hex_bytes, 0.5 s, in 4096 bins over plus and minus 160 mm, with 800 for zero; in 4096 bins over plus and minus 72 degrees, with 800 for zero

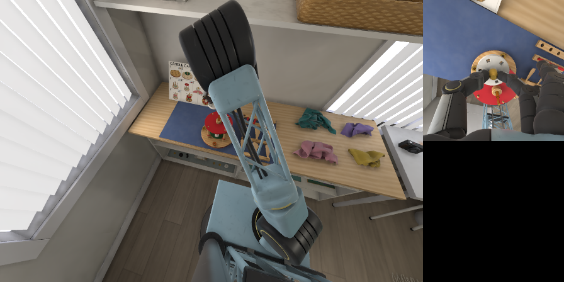R 18 652 689, 7 100 2, 100 -7 7, 14, tips 0 -20 175, 30 97 175, 0 17 178, -30 104 172. Base. Camera 899, 0 86 51, 100 0 0

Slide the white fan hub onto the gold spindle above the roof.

34A94166D8007E28FAFF58008008008007F080B8008008008007AE82C800800800
